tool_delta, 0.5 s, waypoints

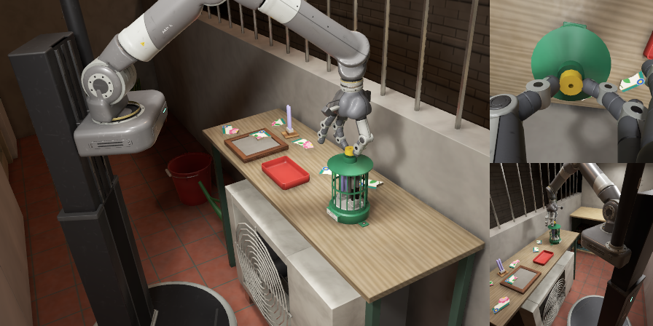R 241 648 1177, 0 100 -1, -51 1 86, 26, tips 0 -26 175, 30 96 176, 0 23 177, -30 95 176. Base. Camera 883, -5 50 87, 100 10 0

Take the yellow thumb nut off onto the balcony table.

R500499497500500433485t500512496i500500500m500480493r500500500 B500500500
